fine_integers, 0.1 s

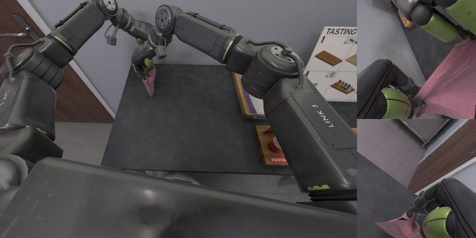R 484 212 150, 3 0 -100, -13 99 0, 0, tips 15 57 117, 24 55 125, 3 55 123, -13 52 122, -28 55 109. L 649 246 151, 37 5 -93, -14 99 0, 0, tips 15 -43 124, 23 -52 126, 5 -50 125, -13 -47 122, -28 -49 109. Base. Head 10 60. Camera 90 14 539, 49 8 -87, 17 -98 0
48441,21249,15004,-2096,30997,-30,0,1463,5681,11704,2377,5548,12469,271,5496,12288,-1271,5226,12191,-2778,5456,10944,64906,24645,15111,-1896,27505,347,0,1526,-4304,12426,2251,-5194,12620,527,-4973,12533,-1283,-4702,12176,-2764,-4893,10876,0,0,0,1744,10476

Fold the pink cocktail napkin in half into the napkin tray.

48414,21239,14988,-2096,31010,-33,0,2024,7420,10523,1970,3827,11580,445,4791,12014,-1272,5220,12193,-2770,5452,10945,64948,24665,15098,-1900,27501,344,0,2065,-8146,10141,1806,-2703,11315,496,-3794,11867,-1282,-4695,12177,-2780,-4947,10922,1,5,4,1728,10473
